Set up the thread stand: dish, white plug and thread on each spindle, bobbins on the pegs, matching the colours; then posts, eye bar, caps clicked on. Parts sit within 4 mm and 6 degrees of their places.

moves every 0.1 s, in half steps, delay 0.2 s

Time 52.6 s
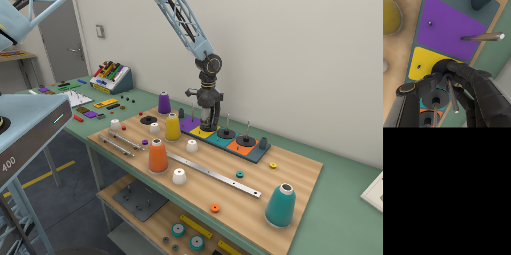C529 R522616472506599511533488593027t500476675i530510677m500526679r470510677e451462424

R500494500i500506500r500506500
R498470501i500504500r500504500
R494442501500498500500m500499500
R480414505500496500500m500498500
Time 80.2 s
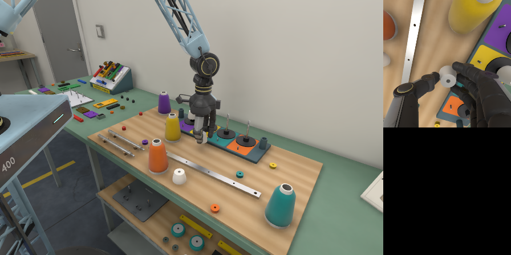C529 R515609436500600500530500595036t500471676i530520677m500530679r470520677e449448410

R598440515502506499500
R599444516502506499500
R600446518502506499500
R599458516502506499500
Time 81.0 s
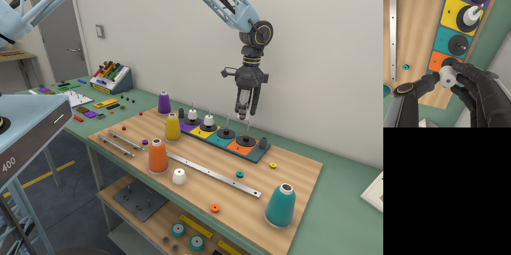C529 R555587442500600501539499592036t500472676i530520677m500531679r470520677e461459408

hold
R500498500
hold
R500502500
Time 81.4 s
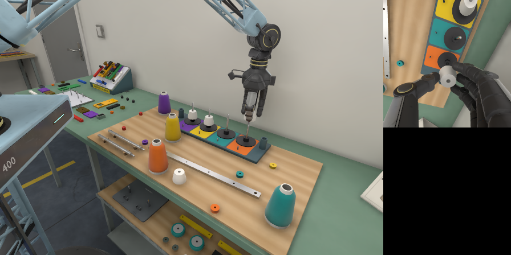C529 R560590443501600501539499592036t500472676i530520677m500531679r470520677e465463409

R499512498501500497500
R499524498502500496500
R499540498502500496500e505512509
R502556499e512524512
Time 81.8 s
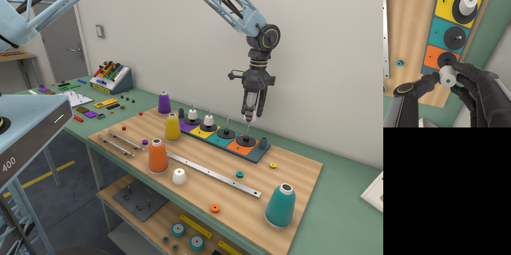C529 R560591443501600501539498592036t500472676i530520677m500531679r470520677e465463409

R500570500e518536515
R500576500t500505498m500492498
R499562498t500502500m500497500
R499542498t500499500m500501500
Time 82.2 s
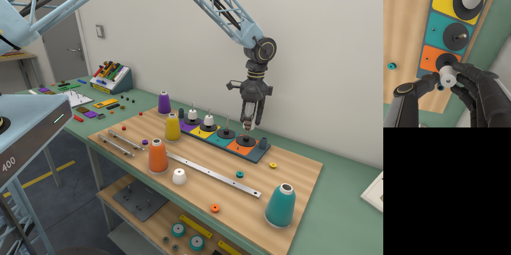C529 R560601443503600502539497592036t500472676i530520677m500531679r470520677e467468411

R500518500i500501500r500501500
R500506500t500499500i500502500m500501500r500502500
Rt500499500m500501500
Rt500497500i500504500m500503500r500504500
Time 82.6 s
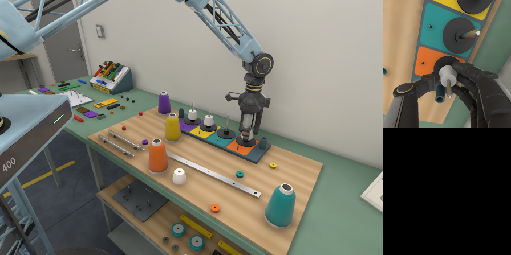C529 R560611443503600502539497592039t500470676i530520677m500532679r470520677e470473412

Rt500493499i500509500m500506499r500509500
Rt500492500i500513501m500506499r500512501
Rt500495500m500503499r500510501
Rm500499500
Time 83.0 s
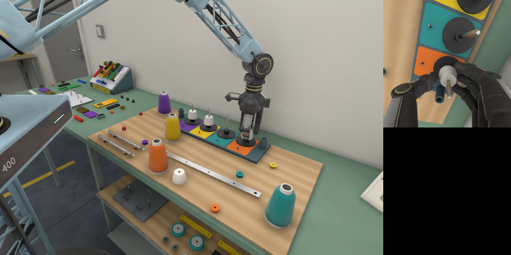C529 R560611443503600502539497592047t500466676i530527677m500536679r470527677e470473412

R499494498i500503500m500498500r500503500
R498470497t500498500i500503500m500499500r500503500
R494440494
R483412487500502500500r500502500
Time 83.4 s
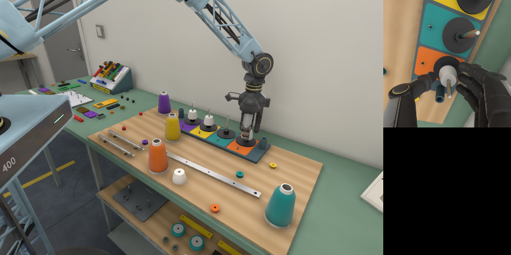C529 R560610443503600502539497592051t500463676i530535678m500537679r470535678e470473412

R468404475
R447420455499504503500e447420474
R427446439499506503500e444422474
R417478431499506503500
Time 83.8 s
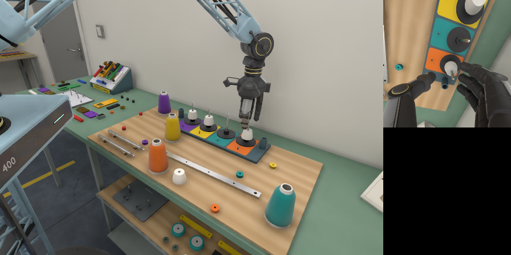C529 R555593440504600503540496592053t500461676i530537678m500537679r470537678e463461408

R414502429498506501500
R413524427497506502500
R414532429498506504500
R415536430498504504500
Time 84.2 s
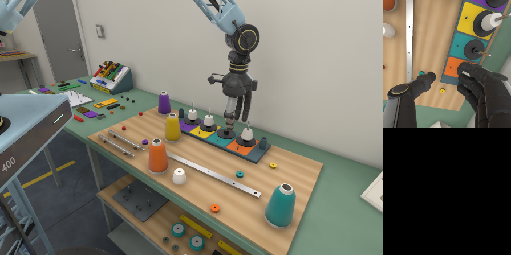C529 R538590426503600502544497590053t500461676i530537678m500537679r470537678e453446402

R415536430499504503500
R415536430498506501500e481478481
R415536430498506501500e482480483
R415536430497506502500
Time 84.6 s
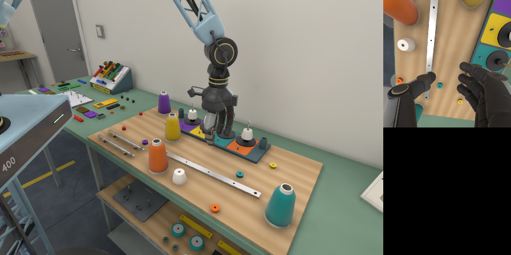C529 R520597411502600502547498588053t500461676i530537678m500537679r470537678e448439396

R416538432498506504500
R420538434499506503500
R424540439
R445534452498502501500
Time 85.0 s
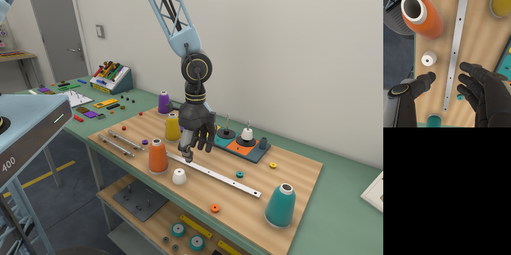C529 R503605397501600500551499586053t500461676i530537678m500537679r470537678e445436392

R463528471498502501500
R484518489
R495508496
hold
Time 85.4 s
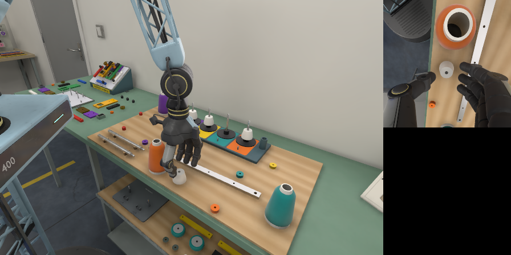C529 R492612389501600500552500585053t500461676i530537678m500537679r470537678e447435386

hold
R501520502t500502500i500498500m500497500r500498500
R501538502t500505500i500495500m500494500r500495500
R500544500t500509500i500492500m500491500r500492500
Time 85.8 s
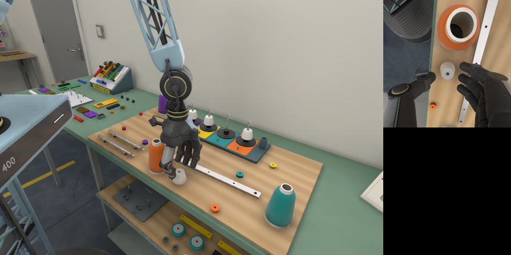C529 R492612389501600500552500585053t500461676i530537678m500537679r470537678e448436386

R500534500t500511500i500490500m500489500r500490500
R500518500t500512500i500489500m500489500r500489500
Rt500501500i500501500m500498499r500501500
Rt500503498i500502499m500497498r500502499
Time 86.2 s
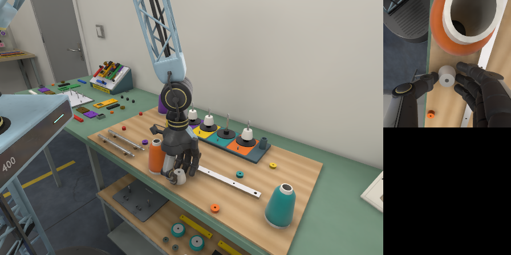C529 R492620389501600500553500585037t500469676i530528678m500529679r470528678e455441387

Rt500506497i500502499m500495497r500502499
Rt500508497i500498499m500494498r500498499
R500502500t500507498
Rm500493499
